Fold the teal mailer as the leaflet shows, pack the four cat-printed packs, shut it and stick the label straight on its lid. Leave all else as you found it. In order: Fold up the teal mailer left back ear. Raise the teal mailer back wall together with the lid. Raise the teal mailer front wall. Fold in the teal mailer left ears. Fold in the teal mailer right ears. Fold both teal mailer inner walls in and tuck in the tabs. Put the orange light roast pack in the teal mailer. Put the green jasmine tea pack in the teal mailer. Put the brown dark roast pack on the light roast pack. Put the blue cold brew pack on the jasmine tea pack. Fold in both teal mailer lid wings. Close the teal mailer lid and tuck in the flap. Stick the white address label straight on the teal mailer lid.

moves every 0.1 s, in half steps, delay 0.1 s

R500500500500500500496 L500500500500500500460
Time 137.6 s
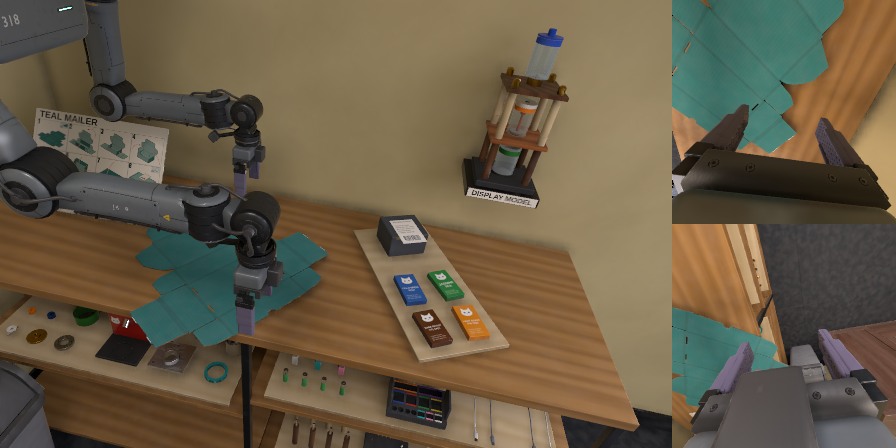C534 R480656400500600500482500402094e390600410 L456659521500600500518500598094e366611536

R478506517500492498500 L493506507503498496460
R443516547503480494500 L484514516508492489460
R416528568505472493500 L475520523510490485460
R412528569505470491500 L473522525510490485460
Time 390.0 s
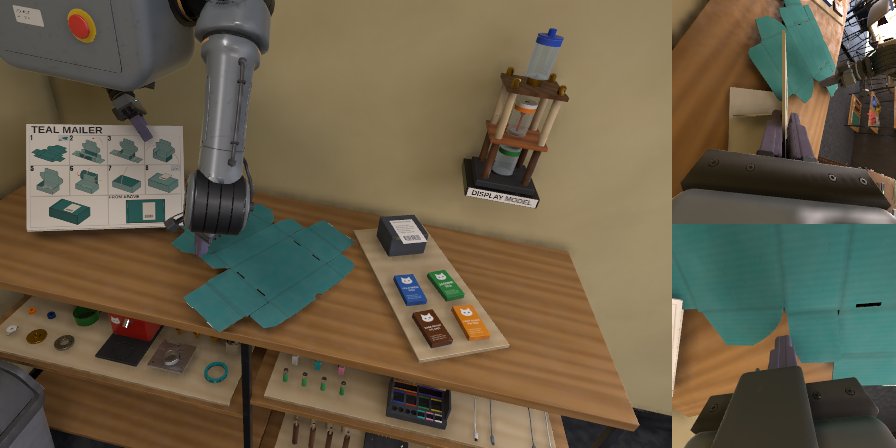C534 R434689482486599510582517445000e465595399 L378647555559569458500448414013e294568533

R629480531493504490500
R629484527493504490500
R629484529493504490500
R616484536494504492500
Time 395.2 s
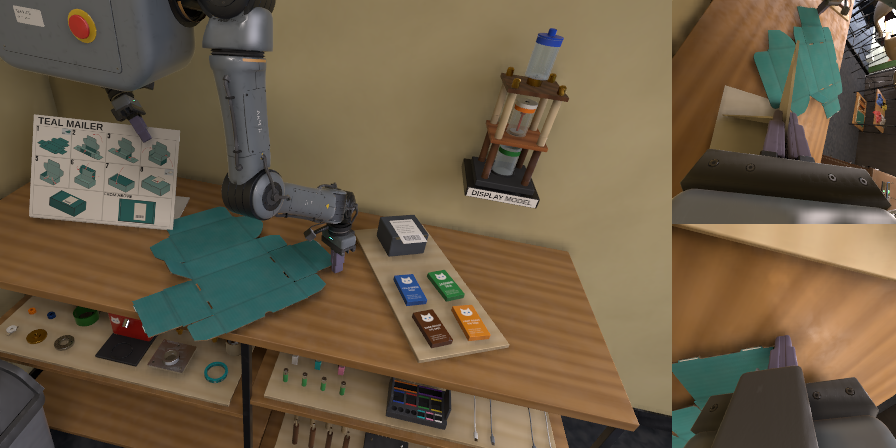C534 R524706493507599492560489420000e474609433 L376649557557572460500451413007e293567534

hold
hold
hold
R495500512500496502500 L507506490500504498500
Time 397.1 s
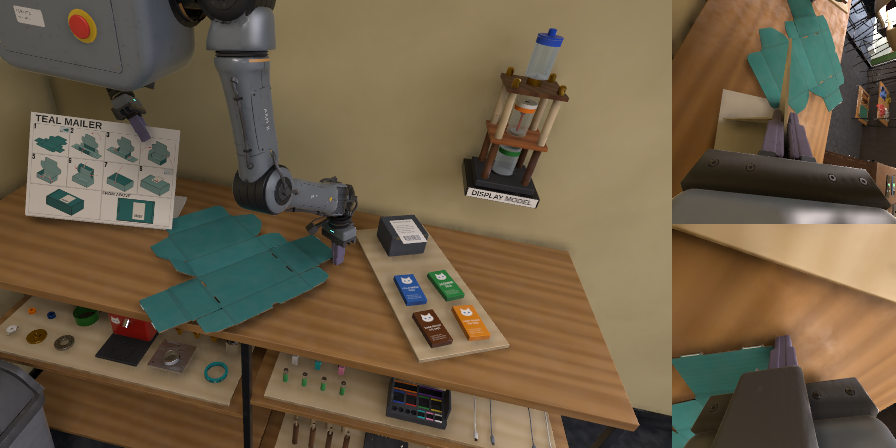C534 R524706502508599492566489426000e478609438 L376648556555572459496453412010e294567534

hold
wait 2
R487502513500494502500 L507510478496512498500
R487502525500490502500 L507510476496514498500
R484500531502490502500 L507510474496516498500
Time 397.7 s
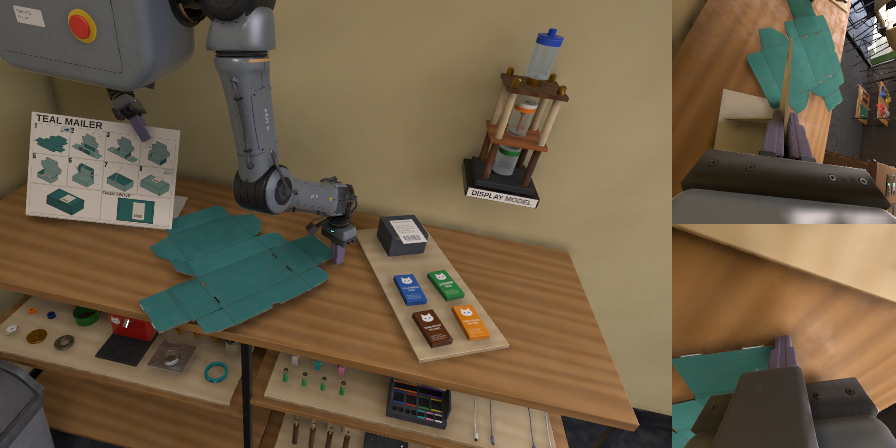C534 R524706503508599492567489427000e478609439 L376648556555572458495453412010e294567534

R482500531502490504500 L505512474494516498500
R478502531500490504500 L505514474494516498500e521500519
R476502533500490502500 L507514474494516498500e521498519
R477502523 L509514476494516496500e525506517
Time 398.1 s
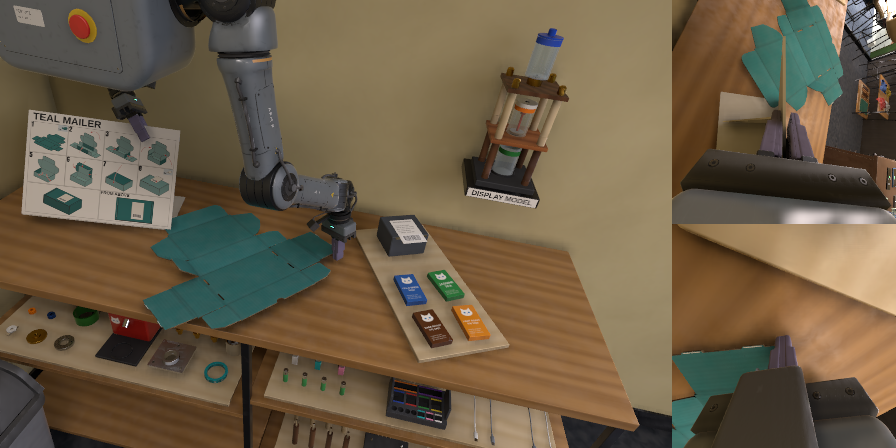C534 R524706508509599493571489431000e480609442 L376648555552573456492453412013e294566536

R481502511502494504500 L511508481494512494500
L511506483
hold
hold
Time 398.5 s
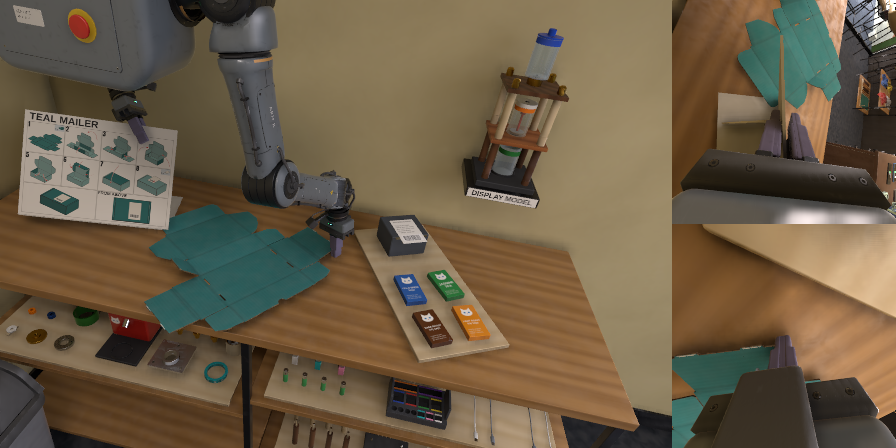C534 R523706511509599493573489433000e480609444 L376649554550574455491453412014e295565537

hold
hold
hold
hold
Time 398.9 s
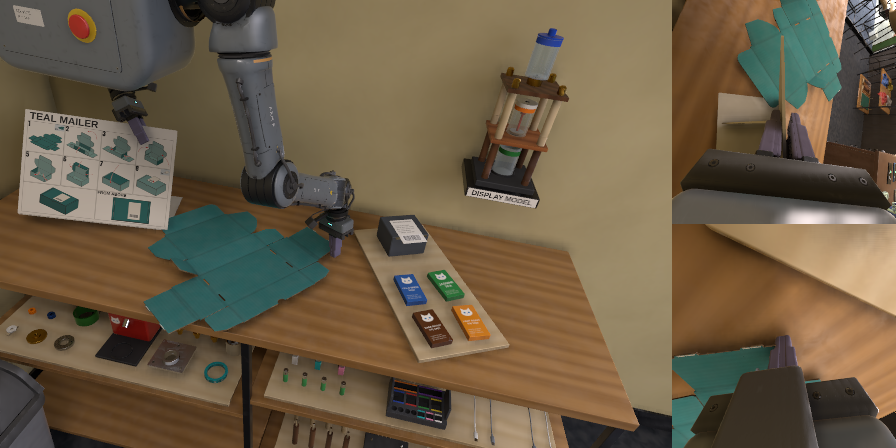C534 R522706511508599493574490433000e480609444 L376649553550574455490453412013e295565537

hold
hold
hold
hold
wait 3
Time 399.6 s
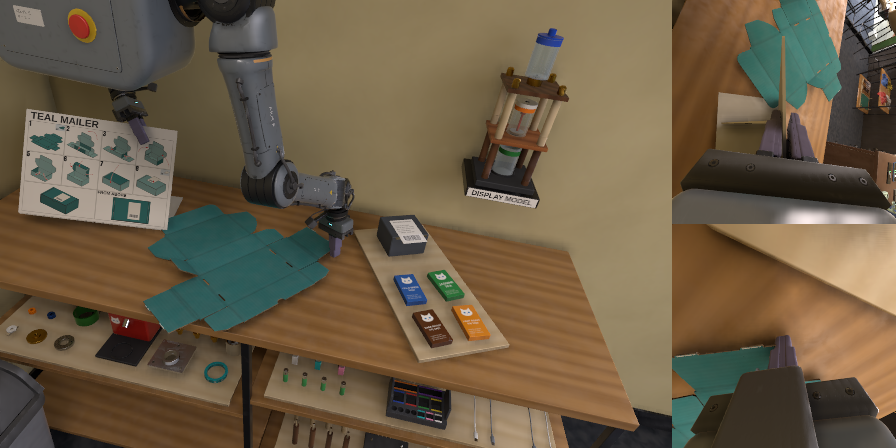C534 R522706511508599493574490433000e480609444 L376650553550574455490453412013e295565537

hold
hold
hold
hold
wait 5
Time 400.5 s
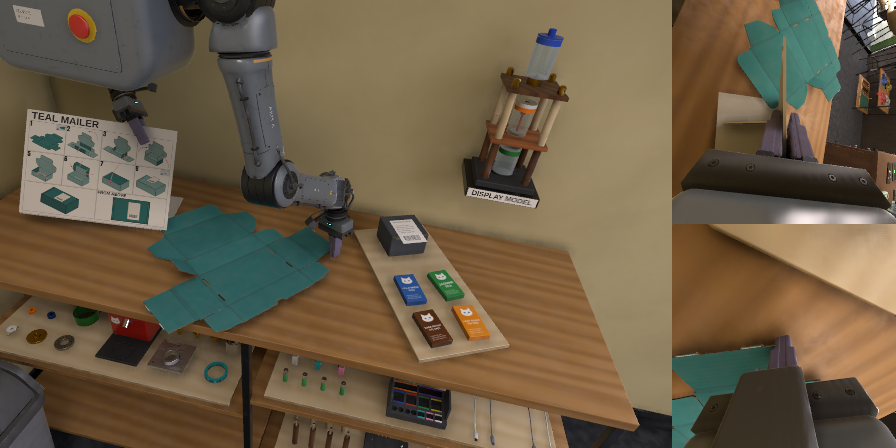C534 R522706511508599494574490433000e480609444 L376650553550574454490453412012e296566537

hold
hold
hold
hold
hold
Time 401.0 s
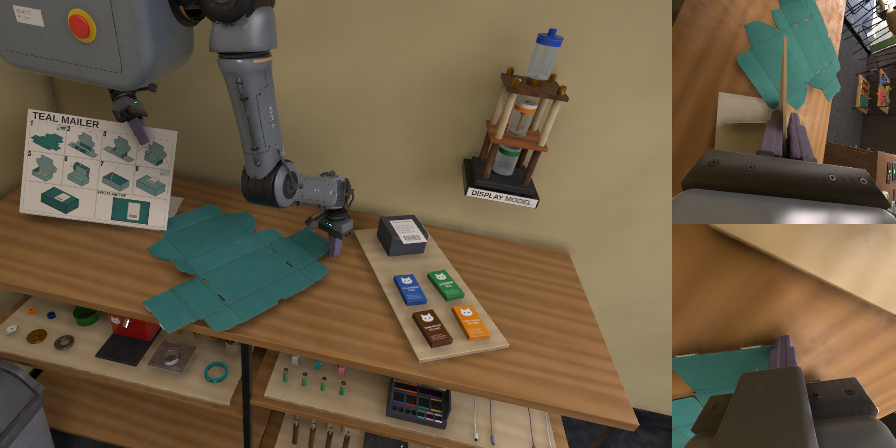C534 R522706511508599494574490433000e480609444 L376650553550573454490453413012e296566537

hold
hold
hold
hold
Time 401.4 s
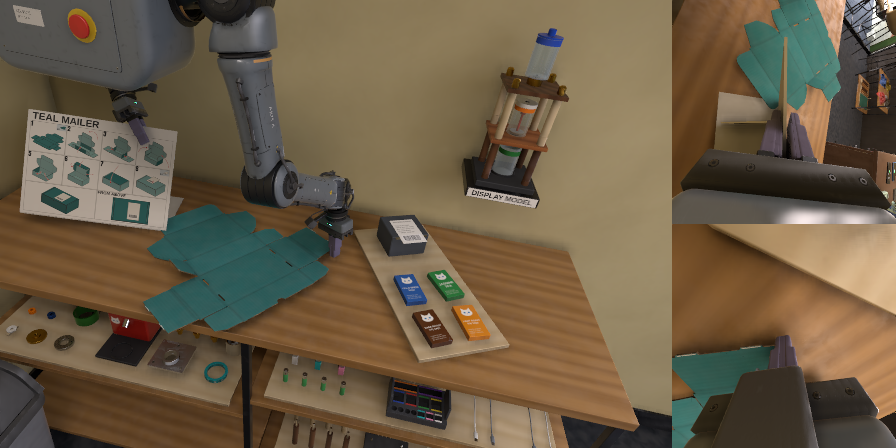C534 R522706511508599494574490433000e480609444 L376650553550573454490453413012e296566537

hold
hold
L496502496496502492500
L484504501497498488500
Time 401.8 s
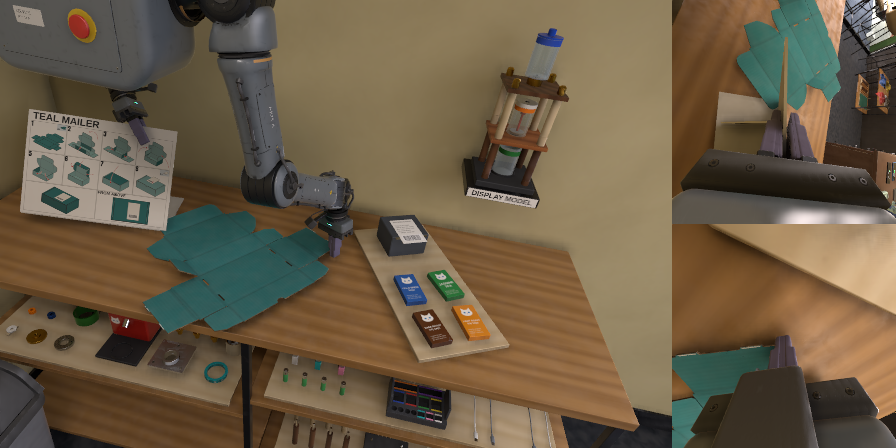C534 R522706511508599494574490433000e480609444 L376650553551573454490453413011e296566537

L480504503495496488500
L484504503497496490500
L492506504
L498510500498502492500
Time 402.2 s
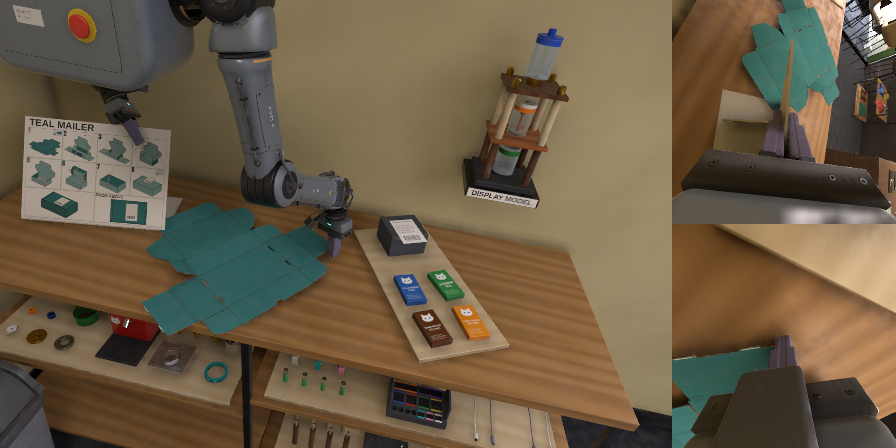C534 R521706511508600494574490434000e480609444 L372651554556571457493452412009e292565534

L500514498
L500518496
hold
hold
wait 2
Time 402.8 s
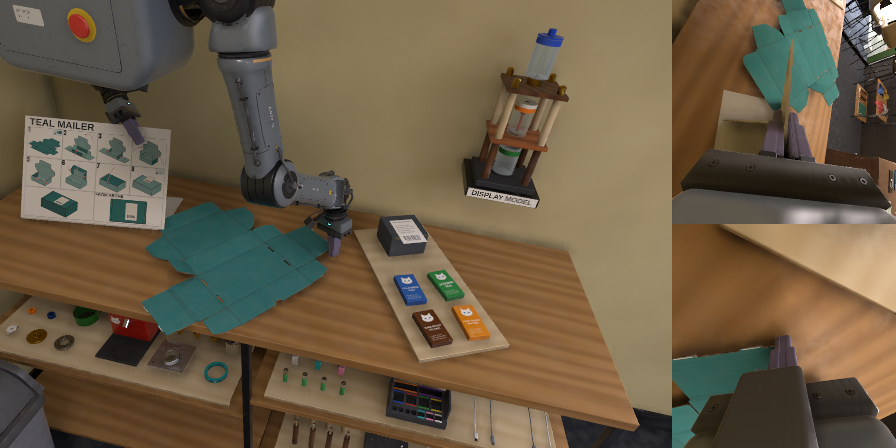C534 R521706511508600494574490434000e480609444 L372651555556571457493452412009e292565534

hold
hold
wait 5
R502498508500498500500
R503498520500496500500
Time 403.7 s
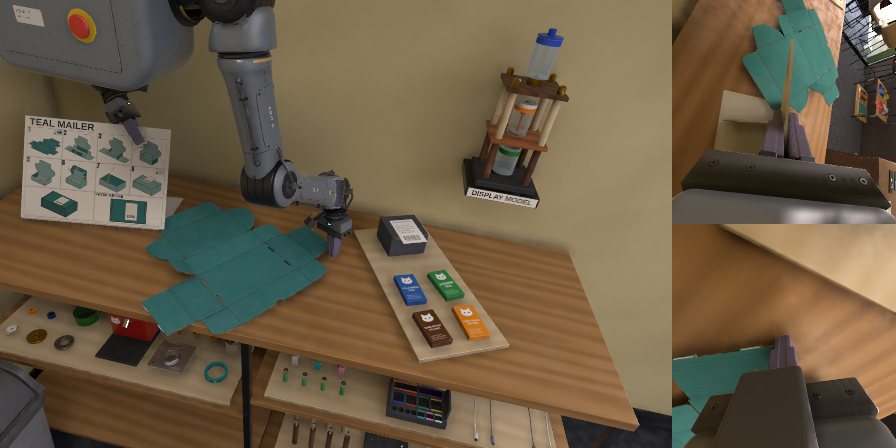C534 R521706511508600494574490434000e480609444 L372651555556571457493452412009e292565534

R505498528500494500500
R503500528500494500500
R501500528500494500500
R499498526
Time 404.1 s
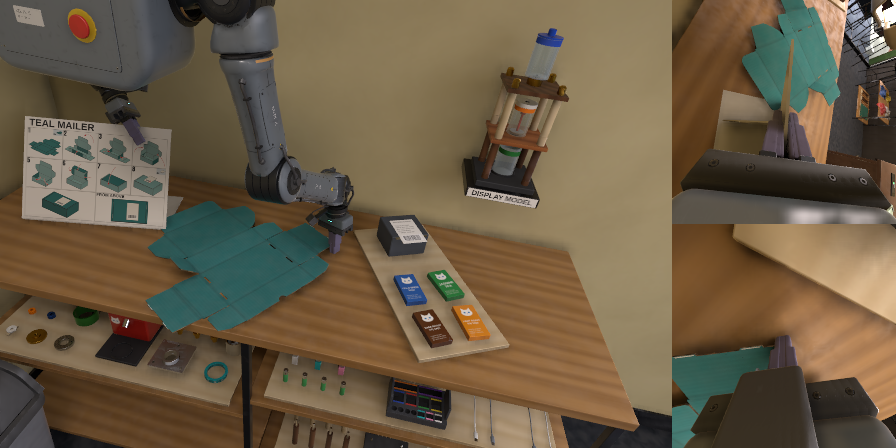C534 R522706516508599494577490436000e482609448 L372651555557571459494453412009e292565534

R497498518500496500500
hold
hold
R496500502502500500500
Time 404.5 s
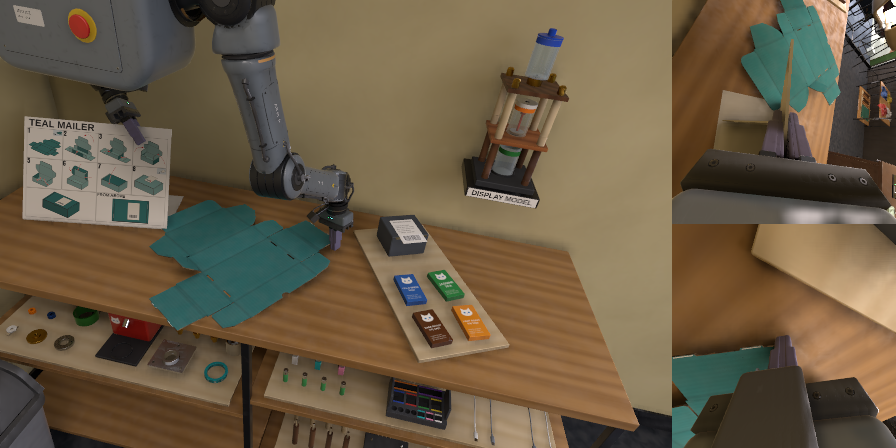C534 R522706519508599493578489438000e483609451 L372651556557571459494454412009e292565533

hold
hold
hold
hold
R495502510500496500500
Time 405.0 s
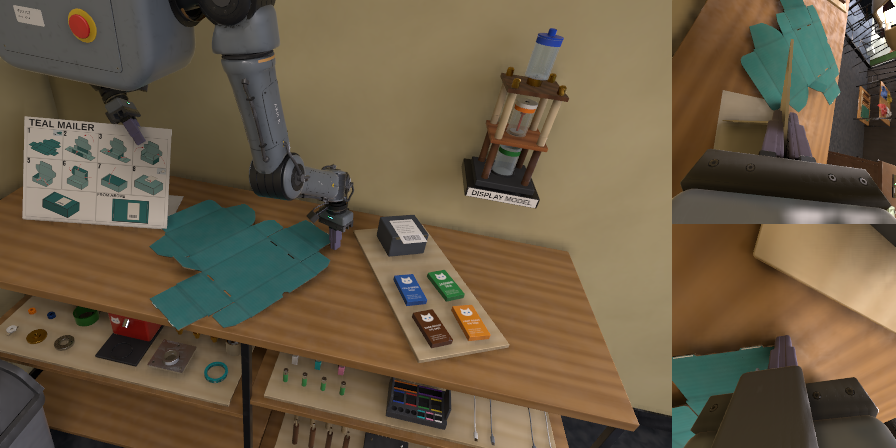C534 R523706520509599494578490438000e483609451 L372651556557571459494454412009e292565533

R497502520500494500500
R497500528500494502500
R496498530500494502500
R496498530502494500500
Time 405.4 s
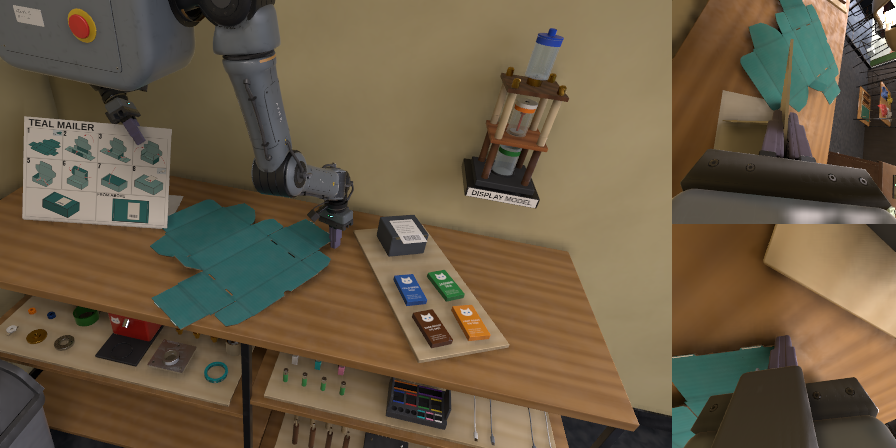C534 R523706523509599494579489440000e484608454 L372651556558571460495454411009e291565533

R497500528502494500500
R495500520
hold
hold
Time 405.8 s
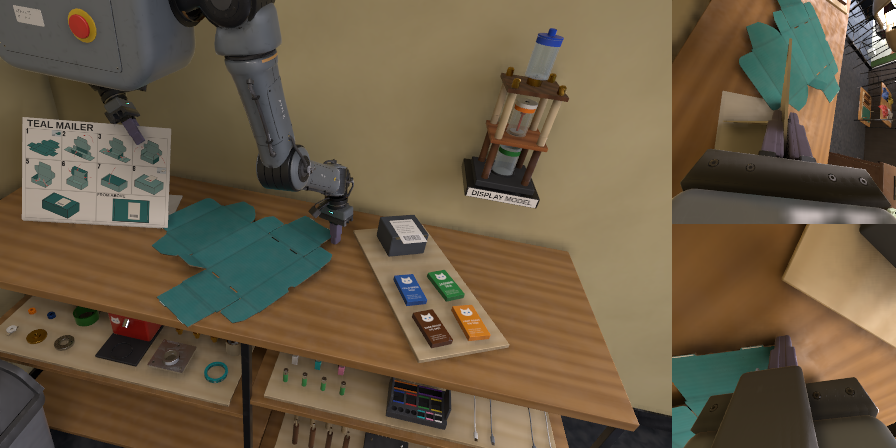C534 R523706527509599494581489443000e485608458 L371651556558571460495454411010e291565533

R494500502
hold
hold
R493502510500496502500
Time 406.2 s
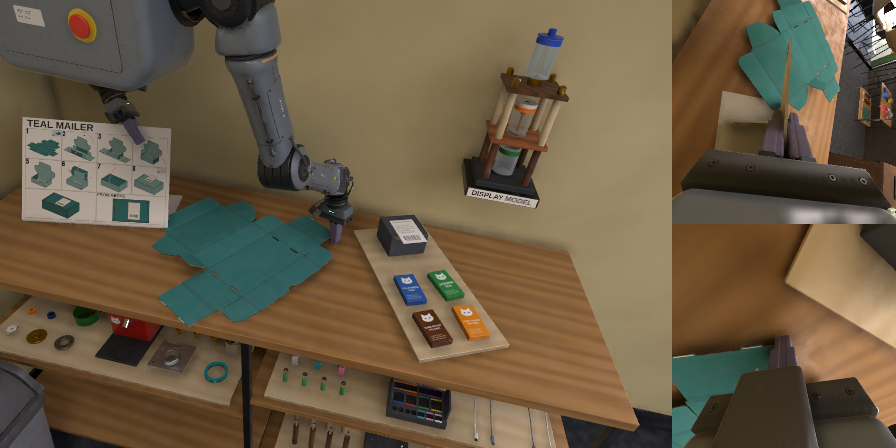C534 R523706528509599495581490443000e485608458 L371651556558571460495454411010e291565533

R493502520500494502500
R495500528500492500500
R494498530500492500500
R492498532500494500500 L503516482
